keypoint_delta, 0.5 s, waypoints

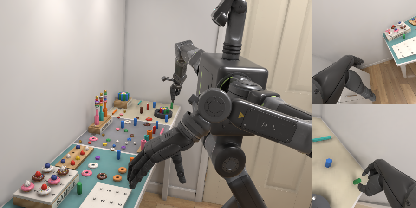R 161 635 1902, 0 100 0, -10 0 100, 15, tips 15 26 124, 15 68 126, 7 44 74, -10 40 66, -21 39 59. L 32 390 576, 0 100 0, 100 0 8, 96, tips 15 12 123, 21 -106 124, 4 -106 125, -13 -107 122, -28 -104 102. Base. Camera 1503, 2 33 94, 100 -7 0

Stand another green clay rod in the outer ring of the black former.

R501526500499500496498500505t500500500i500501500m500500500r500500500l501500499 L500500500501500501501500501 B500500500
